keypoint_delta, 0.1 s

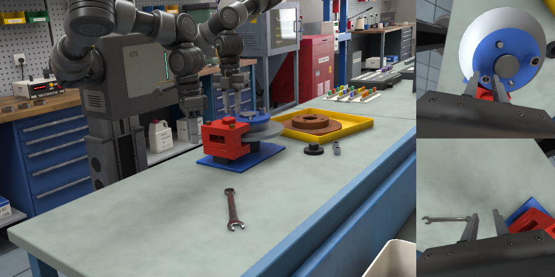R -64 318 1087, 0 100 0, -22 0 98, 32. L 59 304 1337, 0 100 0, 87 0 -50, 28. Base. Camera 459, -2 29 96, 100 7 0

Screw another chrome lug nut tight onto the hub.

R500500500499500500499500500 L500499499504501514494500488 B500500500
